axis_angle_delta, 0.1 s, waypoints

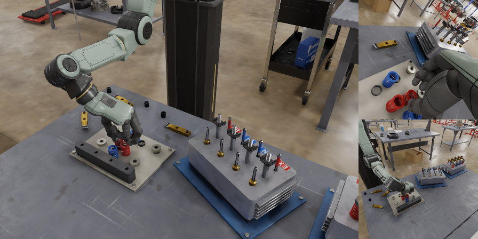R 597 147 75, -1 3 -100, -34 94 3, 30, tips 20 32 149, 31 81 150, 8 81 150, -13 49 80. Base. Camera 1146 661 703, -69 -40 -61, -50 87 -1

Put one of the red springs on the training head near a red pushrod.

position: 0.0 0.1 -2.1; rotation: 0.62 0.35 -0.70 0.6; gripper: 3.1; thumb: 0.0 0.0 0.0; index: 0.0 0.0 0.0; middle: 0.0 0.0 0.0; ring: 0.0 0.0 0.0
